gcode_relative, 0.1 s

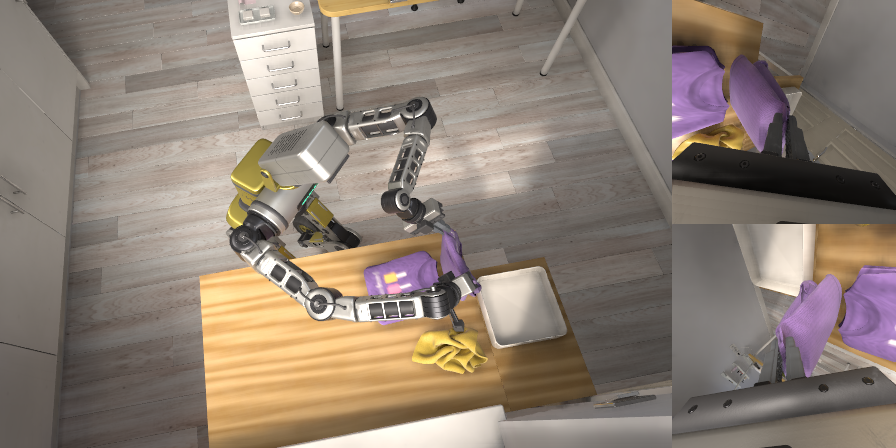R 628 2 231, 21 70 -68, -48 -54 -69, 7. L 511 106 232, 67 29 -69, 48 54 69, 7. Base. Camera 563 -472 1459, -25 32 -91, 85 53 -4

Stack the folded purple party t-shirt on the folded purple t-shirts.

T1 G91 G1 X-3.0 Y-3.7 Z-3.4 A0.0 B0.0 C0.0 S5.6
T2 G91 G1 X-3.1 Y-4.5 Z-3.5 A0.0 B0.0 C0.0 S4.3
